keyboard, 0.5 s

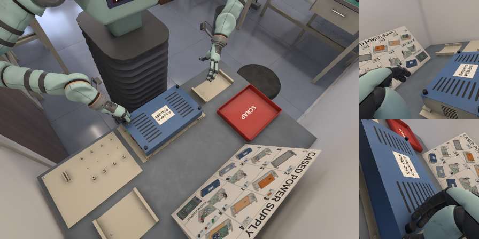R -169 656 344, 9 100 -2, 95 -9 -30, 21, tips 12 22 105, 17 57 106, 3 54 105. L 147 579 554, -45 86 -24, -16 18 97, 81, tips 13 31 88, 18 -110 90, 3 -111 91. Base. Camera 731, 7 88 48, 100 -8 0

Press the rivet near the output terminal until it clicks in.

R> d21 r9 s6 i1 e1 j5 z2 thumb 0 4 0 L> s1
